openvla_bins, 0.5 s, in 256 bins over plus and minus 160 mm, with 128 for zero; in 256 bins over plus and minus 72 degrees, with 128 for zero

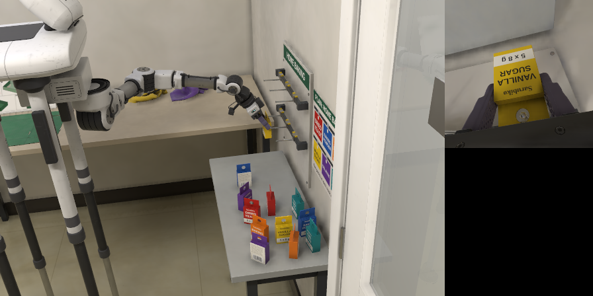R 184 -104 2009, 61 66 43, -11 -47 87, 55. Base. Camera 1093, -7 -87 -48

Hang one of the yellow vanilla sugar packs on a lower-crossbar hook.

158 128 133 128 128 128 124 128 128 128
